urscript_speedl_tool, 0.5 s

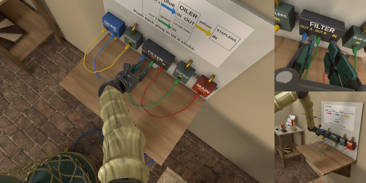R 38 817 374, 53 53 66, 78 -1 -62, 30. Camera 1851, 2 95 31, 100 -3 0

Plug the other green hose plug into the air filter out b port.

speedl(in_tool([0.023, 0.000, -0.092, 0.01, -0.08, 0.00]), a=5)
rq_move(186)
